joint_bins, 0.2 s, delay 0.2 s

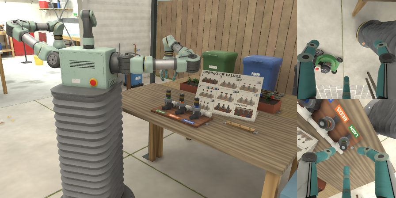R joints 91 82 -70 124 -129 136 92, 332 -411 241, 0 0 -100, 16 99 0, 64, tips 0 -40 146, 34 20 147, -34 20 146. L joints -10 116 25 121 -95 107 -86, 334 386 313, 0 0 -100, 0 -100 0, 142, tips 0 82 147, 71 -41 147, -71 -41 147. Torso joints 402. Base. Camera -1280 -650 644, 92 21 -32, 23 -97 2

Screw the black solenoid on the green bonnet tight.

129 128 129 129 128 130 129 114 128 128 128 128 128 128 128 128 128 128 128 128 128 128 128 128 255 128 128 128 128 128 128 128 128 128 128 128 128 128
